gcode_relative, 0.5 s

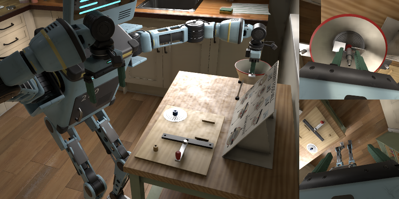R 397 -170 389, 0 0 -100, 0 -100 0, 110. L 503 697 133, 1 0 -100, 39 -92 1, 35. Base. Camera 1018 -642 853, -57 61 -55, 75 67 -4

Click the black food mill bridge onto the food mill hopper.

T2 G91 G1 X-0.4 Y-3.5 Z50.9
